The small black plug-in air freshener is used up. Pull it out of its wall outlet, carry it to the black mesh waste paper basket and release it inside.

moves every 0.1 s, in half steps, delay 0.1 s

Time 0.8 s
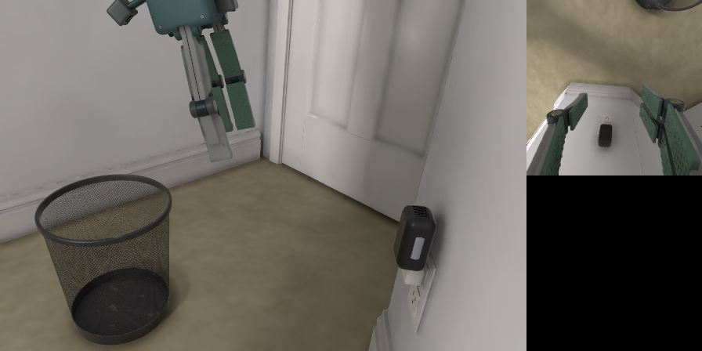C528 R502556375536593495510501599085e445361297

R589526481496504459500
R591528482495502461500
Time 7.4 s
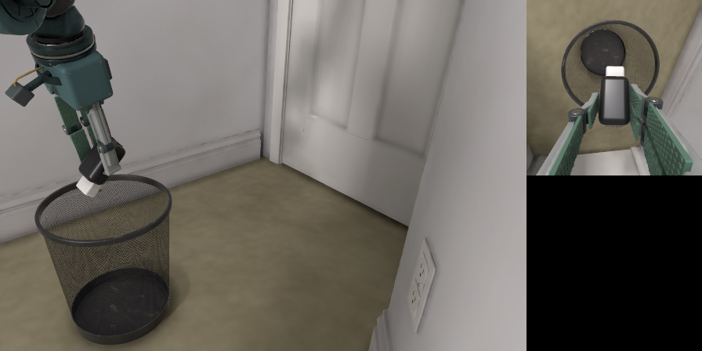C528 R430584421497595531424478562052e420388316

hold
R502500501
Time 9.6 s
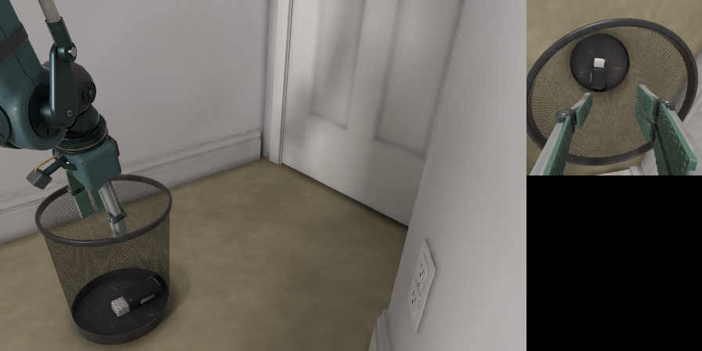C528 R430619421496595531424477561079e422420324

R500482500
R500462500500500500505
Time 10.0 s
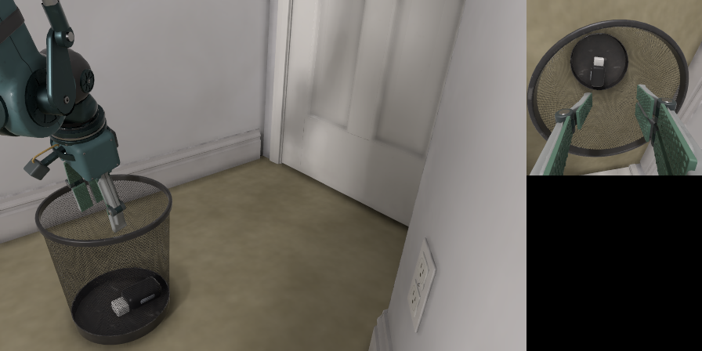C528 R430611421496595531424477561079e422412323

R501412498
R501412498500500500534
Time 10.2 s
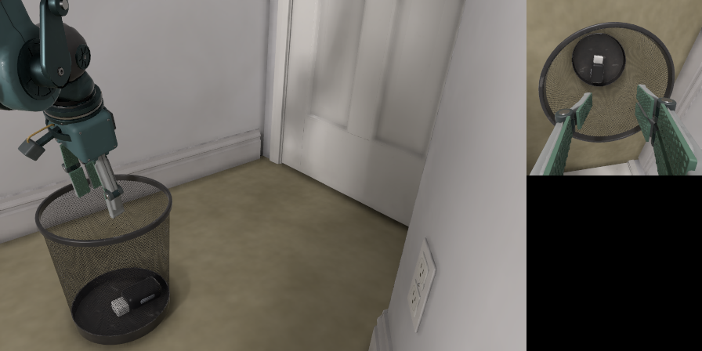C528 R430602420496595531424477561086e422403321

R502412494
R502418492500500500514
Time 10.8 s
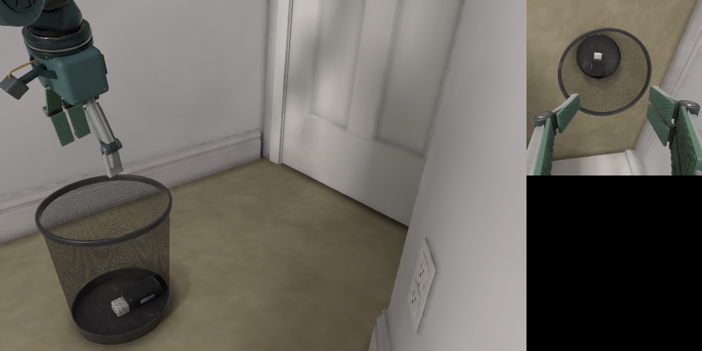C528 R430581418496595531424477561120e421384315

hold
R500500500
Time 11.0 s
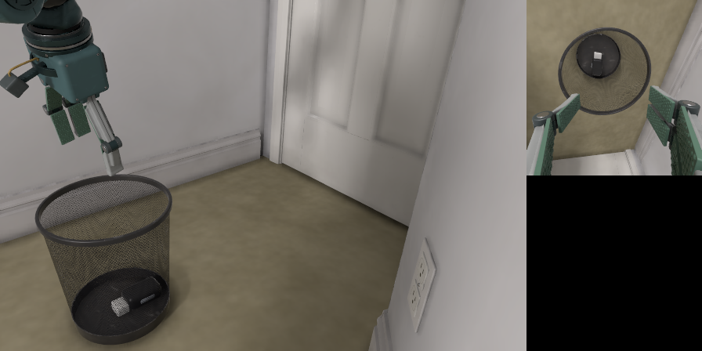C528 R430581418496595531424477561120e421384315

hold
hold
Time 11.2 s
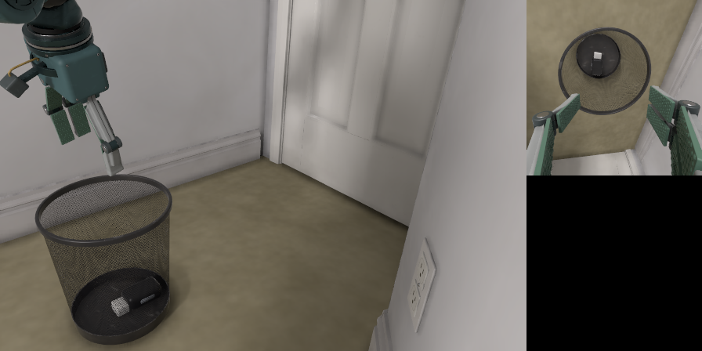C528 R430581418496595531424477561120e421384315

hold
hold
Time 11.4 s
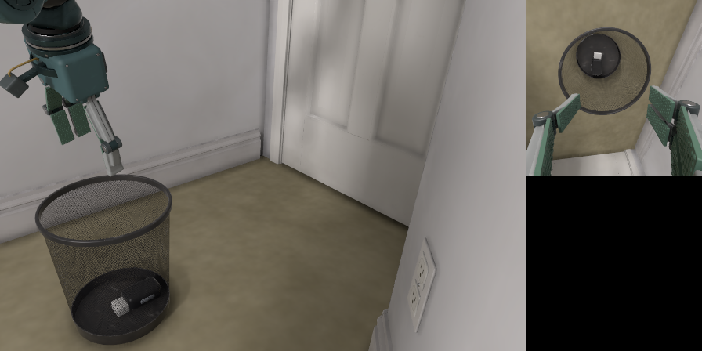C528 R430581418496595531424477561120e421384315

hold
hold
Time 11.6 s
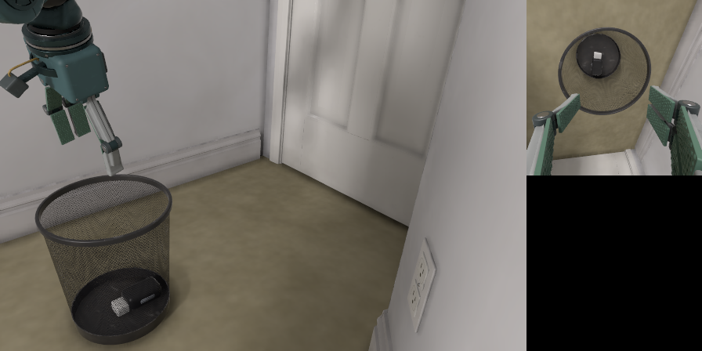C528 R430581418496595531424477561120e421384315

done
